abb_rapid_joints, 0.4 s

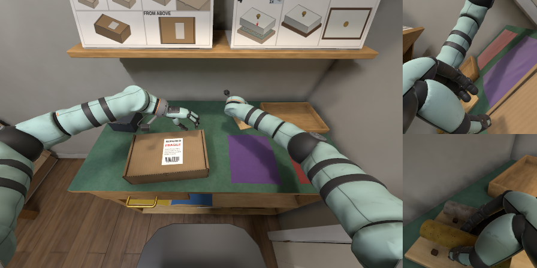R joints 69 28 -59 56 37 -84 164, 732 -199 39, 62 17 -77, 27 -96 0, 19, tips 13 20 105, 16 52 105, 3 51 105. L joints 71 56 -62 98 137 -48 -42, 497 41 144, 2 -39 -92, -3 92 -39, 29, tips 12 -19 104, 18 -60 105, 3 -60 105. Torso joints 220. Base. Head 0 43. Camera 156 0 536, 62 0 -79, 0 -100 0
T_ROB_R: MoveAbsJ [69.4,27.7,-58.8,55.9,37.4,-84.3,164.4], vmax, fine, tool0;
T_ROB_R: g_MoveTo 18.8;
T_ROB_R: Set_thumb [13.3,20.0,104.5];
T_ROB_R: Set_index [16.1,52.3,104.8];
T_ROB_R: Set_middle [2.7,50.5,104.9];
T_ROB_L: MoveAbsJ [70.6,55.6,-62.4,97.6,136.9,-48.1,-42.2], vmax, fine, tool0;
T_ROB_L: g_MoveTo 28.5;
T_ROB_L: Set_thumb [12.4,-18.9,104.2];
T_ROB_L: Set_index [17.8,-60.0,105.0];
T_ROB_L: Set_middle [3.1,-60.2,104.9];
Set_torso [220.2];
Set_base [0.0,0.0,0.0];
Set_head [-0.1,43.0];

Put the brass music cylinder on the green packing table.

T_ROB_R: MoveAbsJ [66.9,28.6,-52.8,61.0,35.9,-89.1,162.9], vmax, fine, tool0;
T_ROB_R: g_MoveTo 3.8;
T_ROB_R: Set_thumb [14.7,47.3,94.6];
T_ROB_R: Set_index [17.1,35.3,98.3];
T_ROB_R: Set_middle [4.0,41.3,101.0];
T_ROB_L: MoveAbsJ [70.6,55.6,-62.4,97.5,136.9,-48.1,-42.2], vmax, fine, tool0;
T_ROB_L: g_MoveTo 28.8;
T_ROB_L: Set_thumb [12.6,-19.5,104.3];
T_ROB_L: Set_index [17.8,-59.4,105.0];
Set_base [0.2,-0.3,0.0];
Set_head [-0.2,43.0];
